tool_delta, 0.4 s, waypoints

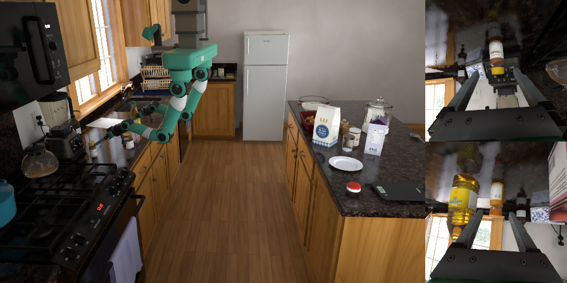R -603 757 2229, -77 53 37, -43 0 -90, 60. L -713 757 1830, -82 53 22, -25 0 -97, 80. Base. Camera 867, -1 39 92, 100 2 0

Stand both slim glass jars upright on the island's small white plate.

R510499601 L510503599
